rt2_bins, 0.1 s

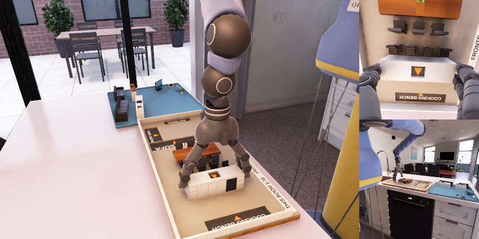R 751 168 68, -1 -1 -100, -100 1 1, 152, tips 0 -90 176, 15 84 179, -15 84 179. Base. Camera 992 678 515, -25 -86 -45, -96 29 -3

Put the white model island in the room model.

0 128 128 128 128 128 128 5 128 120 126 128 135 127 128 135 127 128 128 128
